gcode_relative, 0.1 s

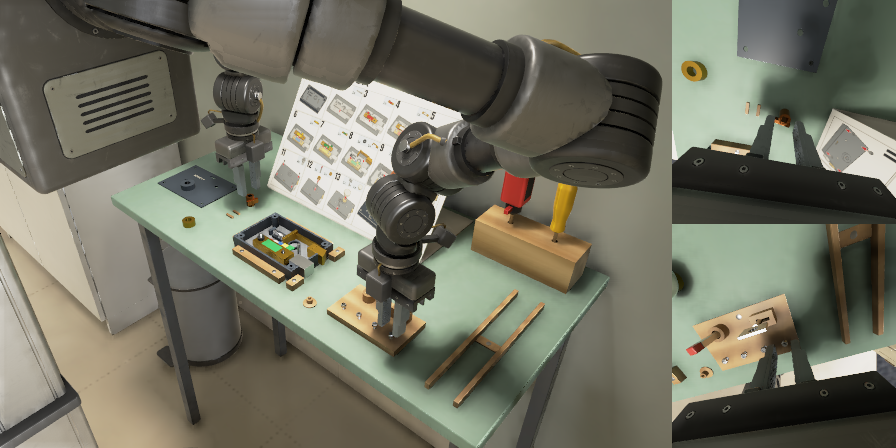R 336 -294 46, 0 0 -100, -8 -100 0, 20. L 450 177 47, 0 0 -100, 100 0 0, 27. Base. Camera -173 -649 659, 60 56 -57, 68 -74 0

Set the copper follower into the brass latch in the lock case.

T2 G91 G1 X-0.3 Y0.4 Z-0.5 A-0.3 B0.0 C0.2 S26.8
